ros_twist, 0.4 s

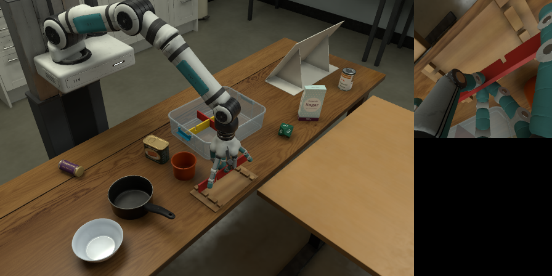R 708 170 91, 1 0 -100, -100 7 -1, 3, tips 0 -9 146, 98 -32 140, 6 7 147, -6 8 146, -98 -32 140. Base. Camera 1314 -550 1011, -53 55 -64, 71 70 1

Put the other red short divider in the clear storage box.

twist: {linear: {x: -0.062, y: -0.036, z: 0.081}, angular: {x: -0.01, y: 0.00, z: -0.99}}
gripper: {position: 0.000}
thumb: {thumb_x: 0.000, thumb_y: 0.000, thumb_z: 0.000}
index: {index_x: -0.009, index_y: 0.001, index_z: 0.005}
middle: {middle_x: 0.000, middle_y: 0.000, middle_z: 0.000}
ring: {ring_x: 0.000, ring_y: 0.000, ring_z: 0.000}
little: {little_x: 0.015, little_y: 0.004, little_z: 0.008}
cmd_vel: {linear: {x: 0.000, y: 0.000}, angular: {z: 0.000}}
